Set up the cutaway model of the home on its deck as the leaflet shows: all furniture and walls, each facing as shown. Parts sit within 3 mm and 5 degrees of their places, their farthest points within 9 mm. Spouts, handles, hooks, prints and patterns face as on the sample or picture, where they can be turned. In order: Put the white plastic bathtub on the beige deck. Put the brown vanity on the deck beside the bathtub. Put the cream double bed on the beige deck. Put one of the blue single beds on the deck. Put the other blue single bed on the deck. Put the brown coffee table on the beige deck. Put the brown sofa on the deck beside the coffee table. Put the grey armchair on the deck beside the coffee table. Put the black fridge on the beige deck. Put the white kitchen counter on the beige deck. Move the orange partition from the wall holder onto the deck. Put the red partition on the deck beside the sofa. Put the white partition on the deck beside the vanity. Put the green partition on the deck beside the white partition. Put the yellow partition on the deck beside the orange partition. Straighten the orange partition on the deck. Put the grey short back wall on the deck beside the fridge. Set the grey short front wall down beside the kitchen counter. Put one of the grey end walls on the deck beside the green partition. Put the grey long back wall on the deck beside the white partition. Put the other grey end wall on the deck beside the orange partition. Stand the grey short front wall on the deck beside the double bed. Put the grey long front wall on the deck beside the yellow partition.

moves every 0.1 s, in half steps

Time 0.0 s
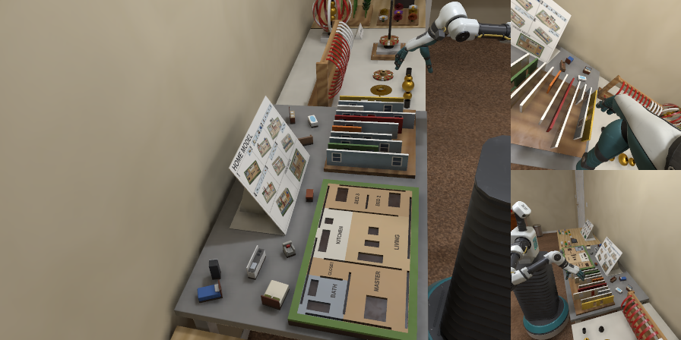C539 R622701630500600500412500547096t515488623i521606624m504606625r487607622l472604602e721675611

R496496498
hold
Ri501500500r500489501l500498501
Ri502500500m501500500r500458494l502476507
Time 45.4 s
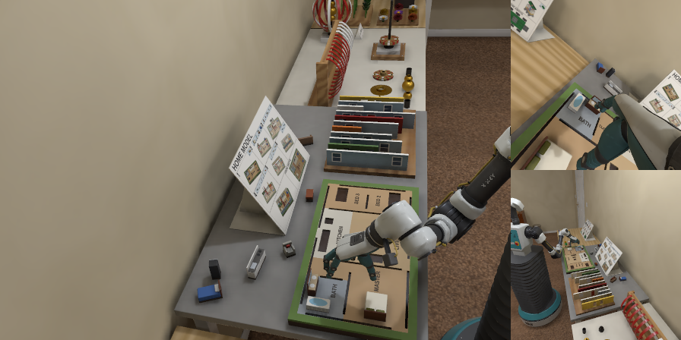C539 R531738436499600499402500521096t515491624i524602626m506603626r490540565l478538558e607735474

R420494570500490500500
R420496570500490500500
R419496569501490502500
R417496570501490502500
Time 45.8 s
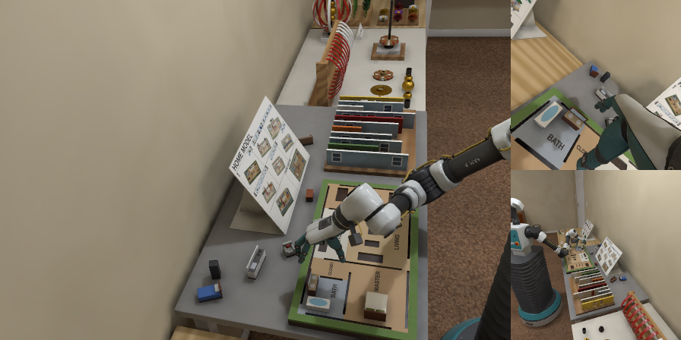C539 R514738450500600499401500514096t515491624i524602626m506603626r490540566l478539559e595721497

R417496570500490500500
R418496571500490500500
R417496570499490503500
R417496570499490503500
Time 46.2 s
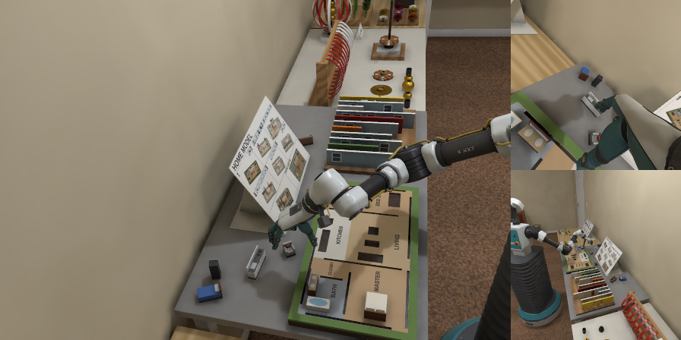C539 R497738465501600499400501507096t515491624i524602626m506603626r490540566l478539559e589709505

R415498571501490502500
R420498567501490502500
R427498563501490502500
R440498551501492502500
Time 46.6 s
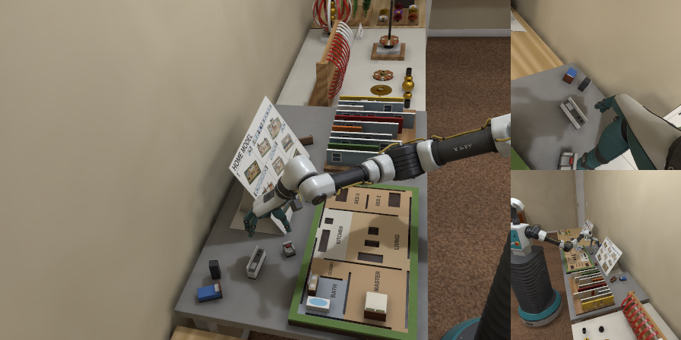C539 R480738480501600499400501500096t515491624i524602626m506603626r490540566l478539559e582703500

R458498534501494502500
R481500515
hold
hold
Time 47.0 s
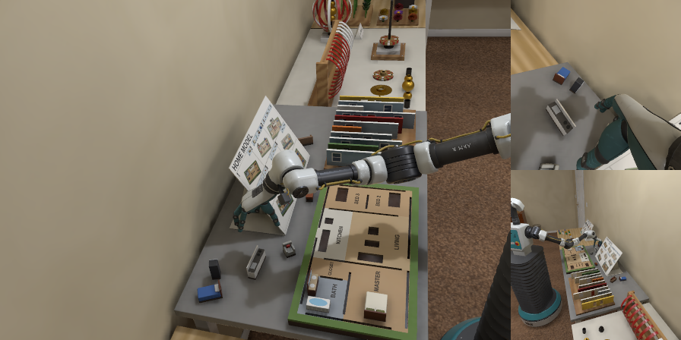C539 R474738484500600499400500498096t515491624i524602626m506603626r490540566l478539559e578701494

hold
hold
R503496498
B501500501
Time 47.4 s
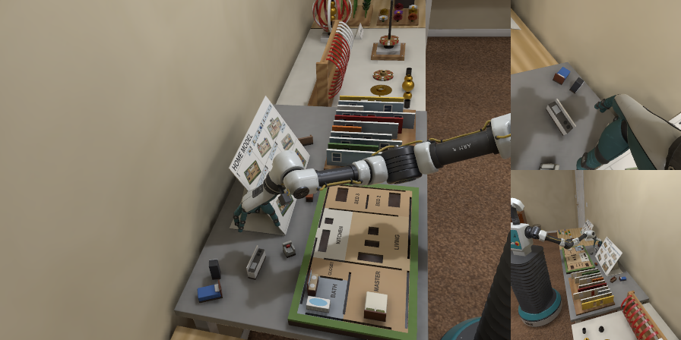C539 R474738484500600500400500498096t515491624i524602626m506603626r490540566l478539559e578701494

B507497504
B516490511
B527482519
B537476525
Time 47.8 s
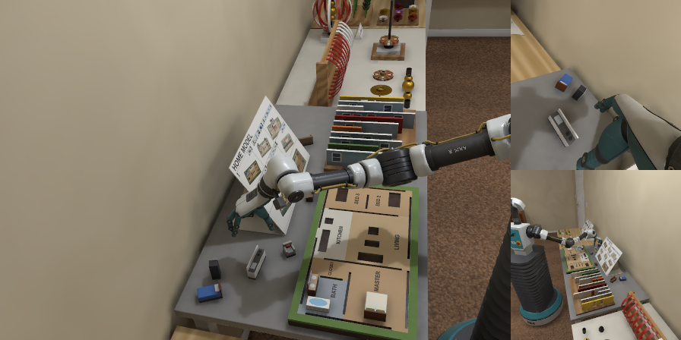C539 R467737477499600500400499495096t515491624i524602626m506603626r490540566l478539559e569701489

B542473528
B543472529
B539474528
B532479523
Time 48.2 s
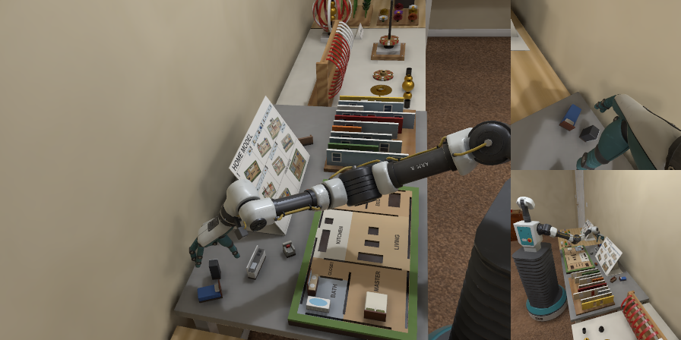C539 R442739454501600500401501486096t515491624i524602626m506603626r490540566l478539559e546701475

B523485517
B512493508
hold
hold
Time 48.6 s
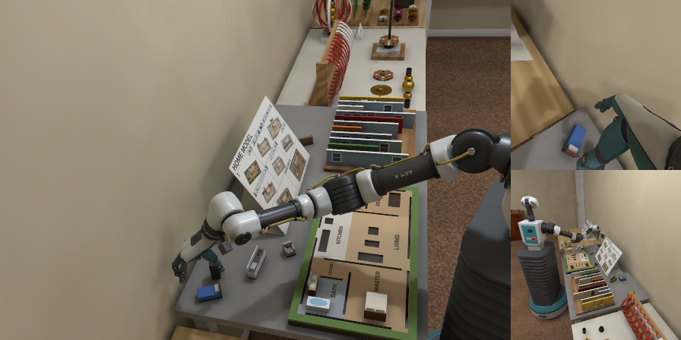C539 R435738445501600500401501483096t515491624i524602626m506603626r490540566l478539559e537701471

hold
hold
hold
hold
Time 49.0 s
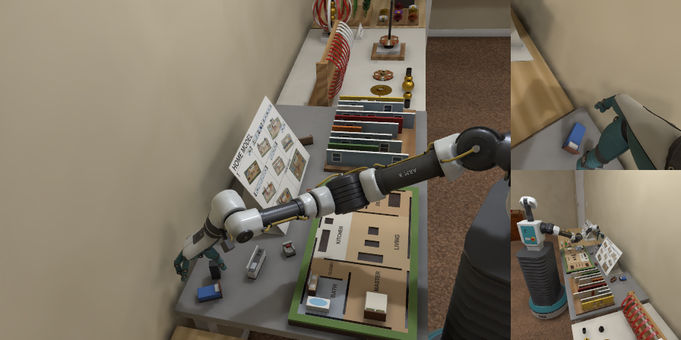C539 R436738445500600500401500483096t515491624i524602626m506603626r490540566l478539559e537701469

hold
hold
hold
hold
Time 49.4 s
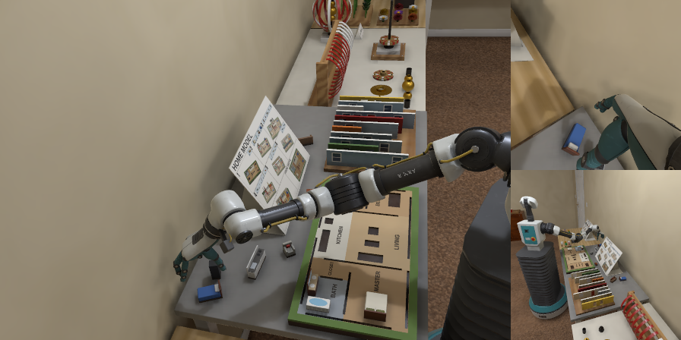C539 R436738445500600500401500483096t515491624i524602626m506603626r490540566l478539559e537701469

R504512502t500507501i500497500m500496500
R505532504
R506554505t500506500i500497499m500496499
R505566507t499504500i500497500m500495500
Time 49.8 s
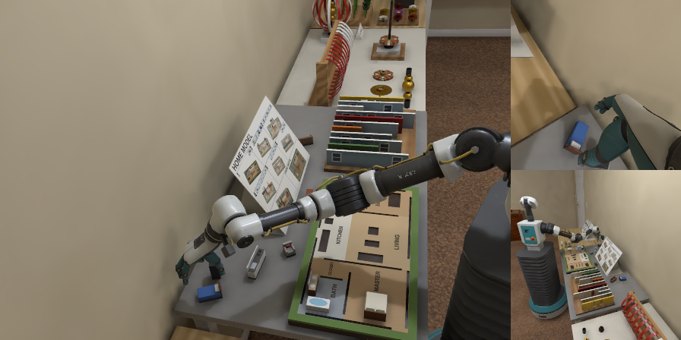C539 R436744446500600500401500483085t516498625i524598626m506599625r490540566l478539559e538703469

R505572504t499504500i500496500m500495500
R504568502t500505500i500495500m500494500
R504552499t500504500m500495500
R504532499t500504500i500496500m500495500
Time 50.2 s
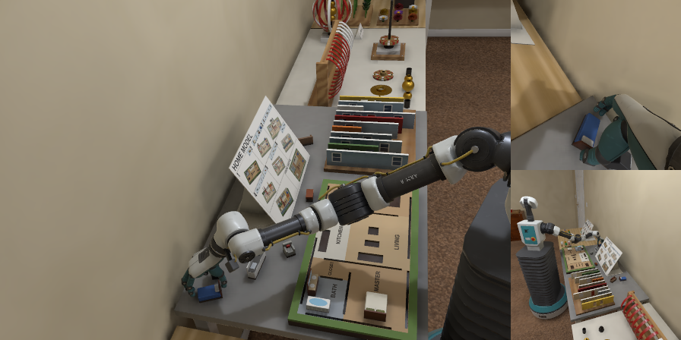C539 R436759446501600500401501483074t515504625i523592626m506592625r490540566l478539559e539706464

R506514501501500502500t500504500i500496500m500495500
R506502501t500504500i500496500m500495500
Rt500504500i500496500m500495500
Rt500499500i500496500m501500500
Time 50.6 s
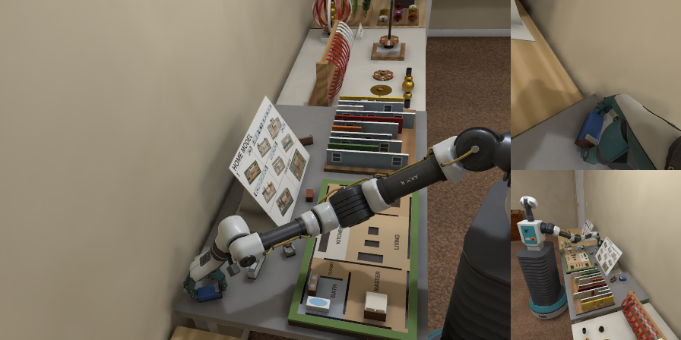C539 R436761446500600500401500483066t515507625i523588625m506587625r490540566l478539559e540706463

Ri500495500m500501500
Rt500505500i500499500m500498500
Rt501516499i500496500m500493499r500501498l501500498
Rt501525498i499492500m500489499r500500497
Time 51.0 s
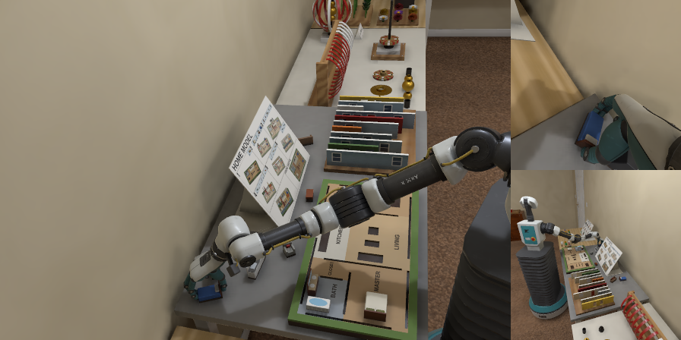C539 R436761446500600500401500483064t515508624i524586625m506586625r490540565l479539558e540706463

Rt501524497i499489499m500488498r500500497l501501497
R505492504t501524497i499487499m500486498r500500497
Rr500500497l501500498
Rr500500497l500500498
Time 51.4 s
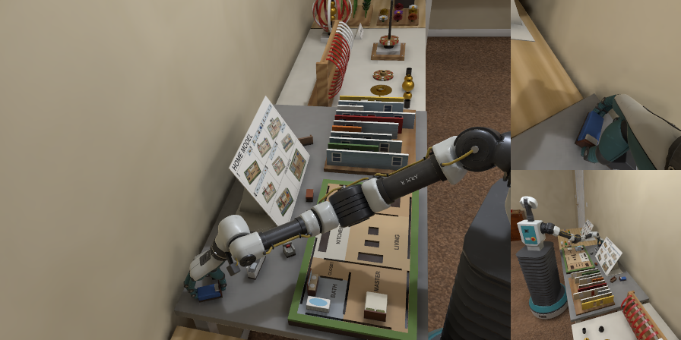C539 R436761447500600500401500483063t515508624i524586625m507586625r490540561l479540555e540706464

R506494501r500500497l500500498
hold
Rr500501498l500501498
R506486501
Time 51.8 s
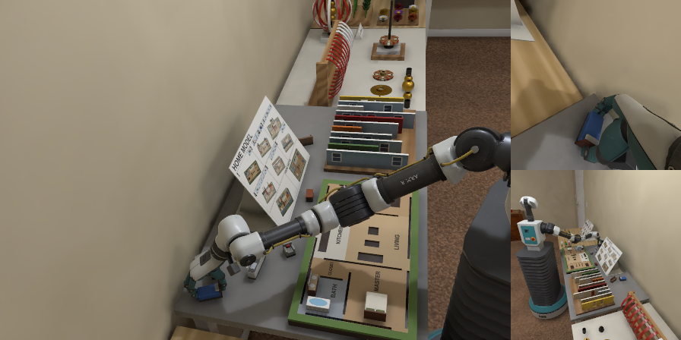C539 R436761447500600500401500483063t515508624i524586625m507586625r490540558l479541553e540706464

R507468500500496500500
R512452496500490500500r500501498l500501499
R521448492500478500500
R531458486500468500500
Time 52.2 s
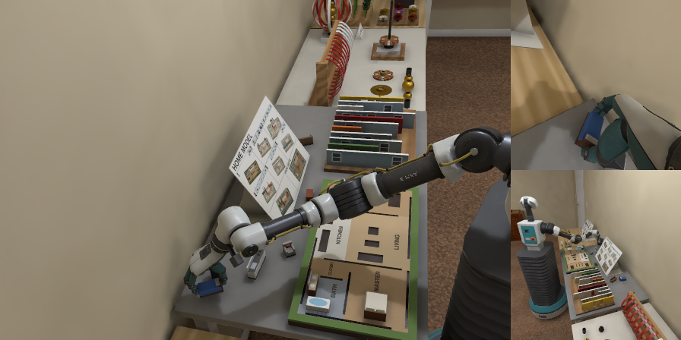C539 R438753445500600500404500473063t515508624i524586625m507586625r490541556l478542551e540706470

R535468483500462500500r499502499
R534474482500462500500
R534478482500462500500
R534478482500462500500
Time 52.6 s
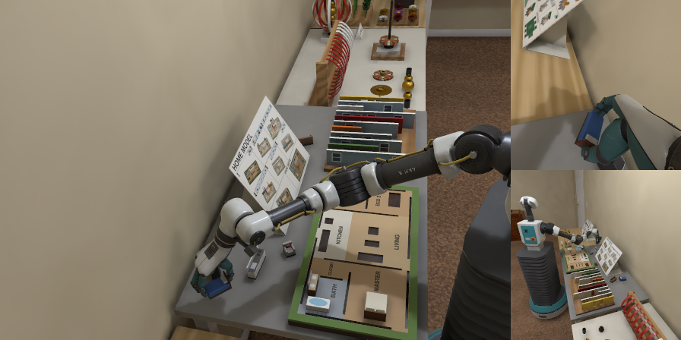C539 R445749441500600501414500448063t515508624i524586625m507586625r490543556l478542551e541703480

R535480483499462498500
R535478483497462499500
R534480482498462501500
R532480483500462500500
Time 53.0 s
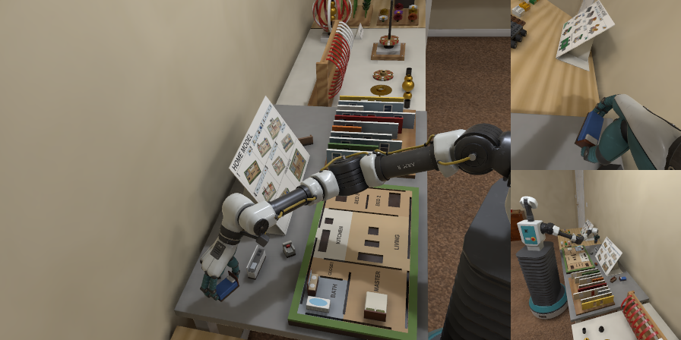C539 R451746438499600500431500427063t515508624i524586625m507586625r490543556l478542551e541699486

R532480483500462500500
R532478483499462498500
R533480484499464498500
R529482485500468500500
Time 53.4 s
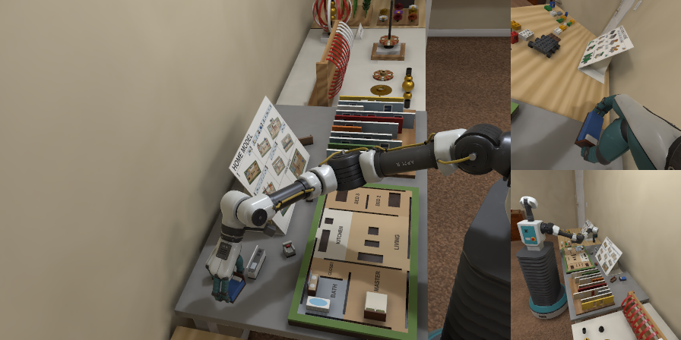C539 R457743434500600500453500412063t515508624i524586625m507586625r490543556l478542551e540696487

R522486490500476500500
R515488494500484500500
hold
R504494499
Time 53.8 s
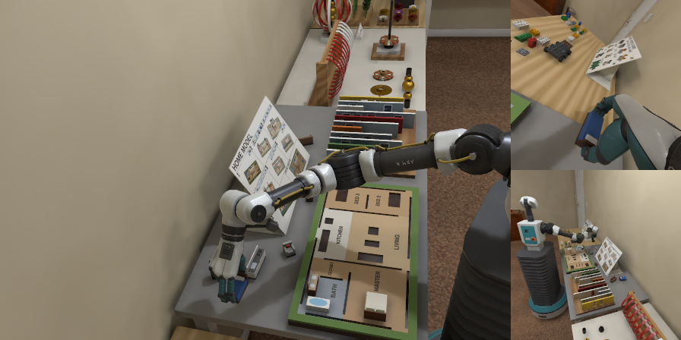C539 R459741433500600500462500408063t515508624i524586625m507586625r490543556l478542551e540695487

hold
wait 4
R503498501
hold
hold
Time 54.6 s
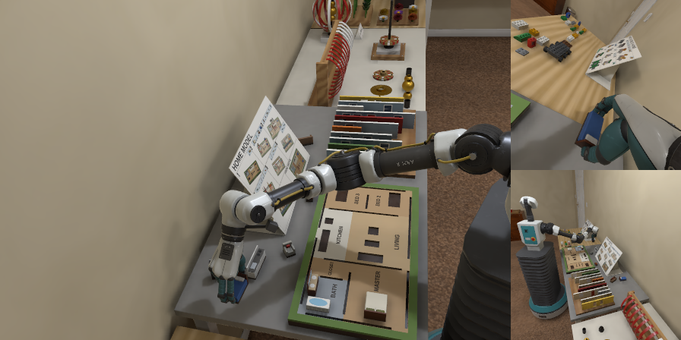C539 R459742433500600500461500408063t515508624i524586625m507586625r490543556l478542551e540695487

hold
B499500500
B494500501
B487500502
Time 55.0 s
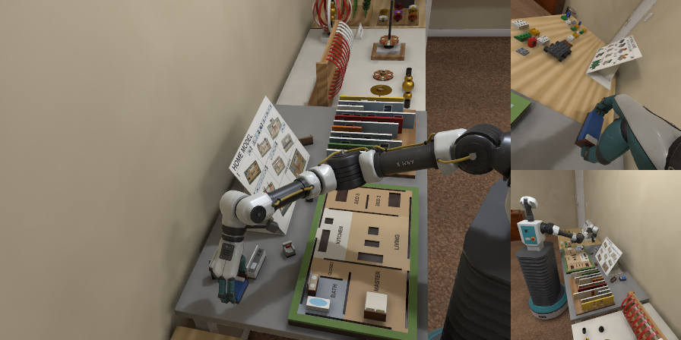C539 R459742433500600500462500408063t515508624i524586625m507586625r490543556l478542551e540695487

B478500502
B470500503
B464499504
B457499505
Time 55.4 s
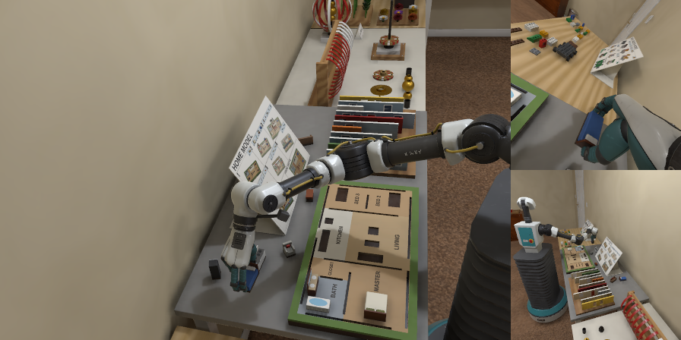C539 R467741443500600500463500407063t515508624i524586625m507586625r490543556l478542551e547695496

R504496499 B451499505
B446500506
B441499507
B437499507
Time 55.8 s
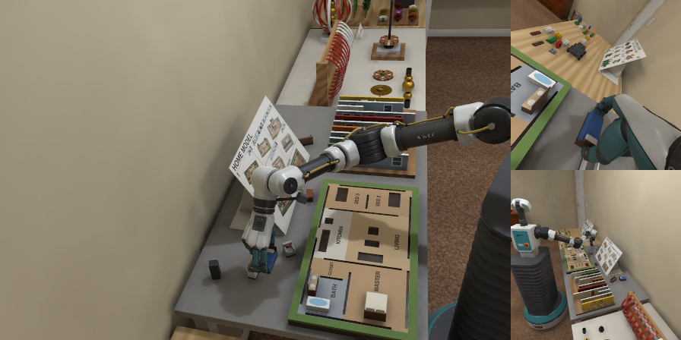C539 R481742458500600500464500407063t515508624i524586625m507586625r490543556l478542551e559695512

B433499507
B430499508
B427499508
B427499508
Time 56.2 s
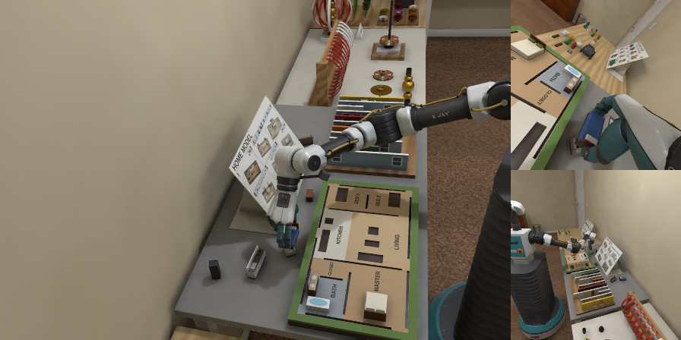C539 R499742478500600500466500406063t515508624i524586625m507586625r490543556l478542551e575695533

B425499508
B426499509
B427499508
B429499508
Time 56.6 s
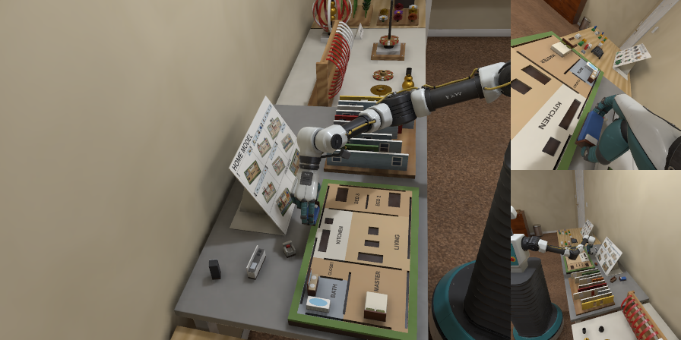C539 R516742499500600500469500405063t515508624i524586625m507586625r490543556l478542551e591695556

B433499507
Rt502524497m499487498 B436499507
B441499507
B447499506
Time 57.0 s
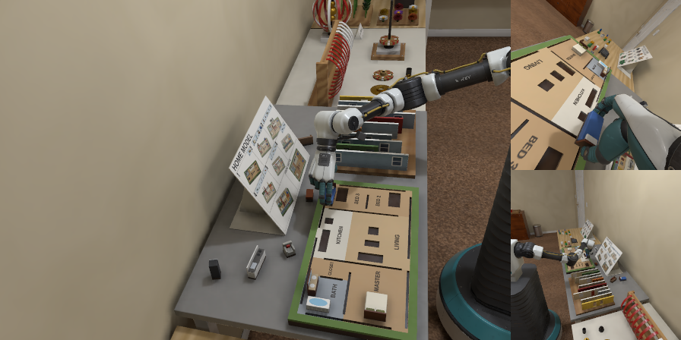C539 R531741518500600500471500404063t516508624i523586625m506586625r490543556l478542551e605695577

B452499506
B458499505
B464500504
B471500503
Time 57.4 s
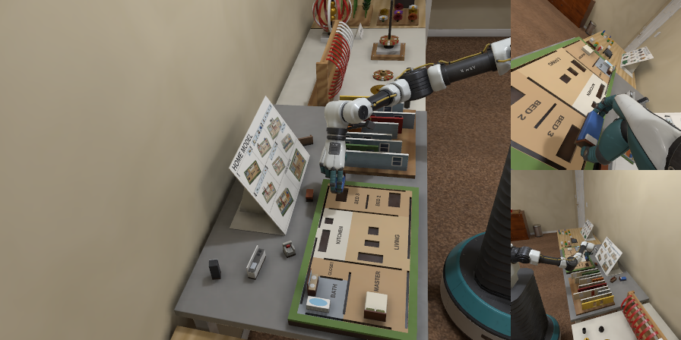C539 R540741530500600500472500404063t516508624i523586625m506586625r490543556l478542551e614695591

B478500502
B487500502
B494500501
hold
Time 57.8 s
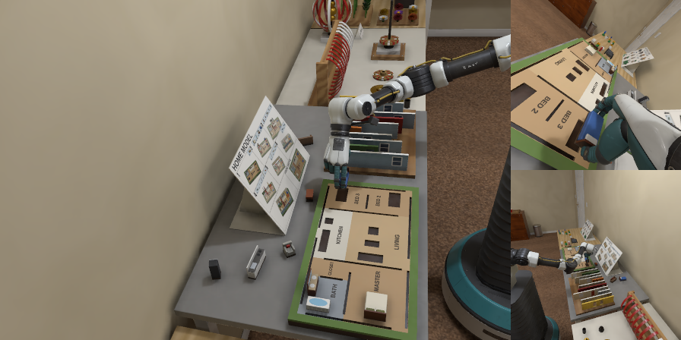C539 R542741534500600500472500404063t516508624i523586625m506586625r490543556l478542551e617695596

hold
hold
hold
hold
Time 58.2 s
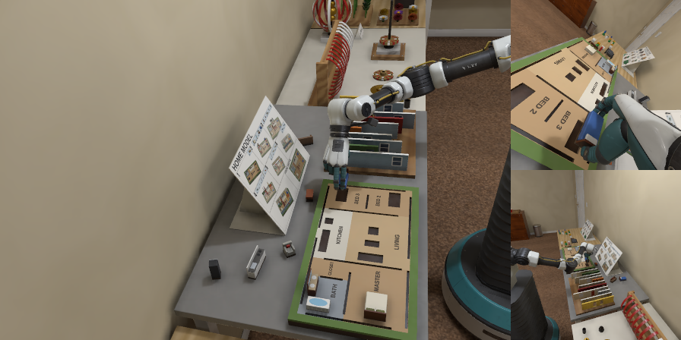C539 R542742533500600500472500404063t516508624i523586625m506586625r490543556l478542551e617695596

R505512504t500524497i500488500
R505530504
R504540502
R504534502500498500500
